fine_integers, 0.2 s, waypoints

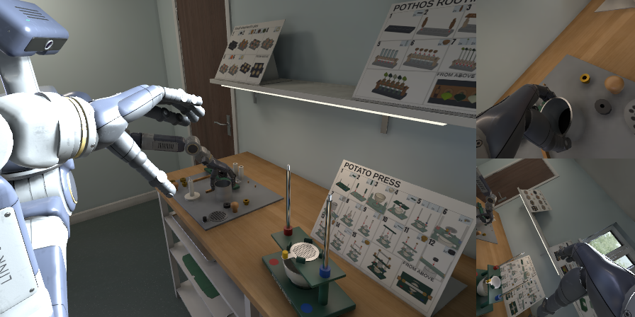R 321 -359 539, 67 23 -71, 36 73 58, 96, tips 15 -12 123, 21 106 124, 4 106 125, -13 107 122, -28 104 102. L 540 432 73, 0 0 -100, -100 -5 0, 75, tips 16 -2 125, 23 -92 126, 6 -92 125, -10 -40 65, -22 -39 59. Base. Camera 300 -756 675, 24 90 -37, 96 -28 -6
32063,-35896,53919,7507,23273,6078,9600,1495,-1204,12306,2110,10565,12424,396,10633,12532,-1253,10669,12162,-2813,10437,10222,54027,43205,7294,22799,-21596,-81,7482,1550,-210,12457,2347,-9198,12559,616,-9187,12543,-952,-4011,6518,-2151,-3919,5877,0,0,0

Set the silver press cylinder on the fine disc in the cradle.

32062,-35894,53919,7514,23271,6094,9600,1492,-1200,12307,2112,10562,12425,393,10631,12533,-1256,10666,12164,-2815,10434,10224,54029,43208,7470,22801,-21597,-76,5901,1556,-1429,12472,2344,-8551,12561,615,-8380,12439,-953,-4011,6271,-2046,-3918,5628,5,4,0
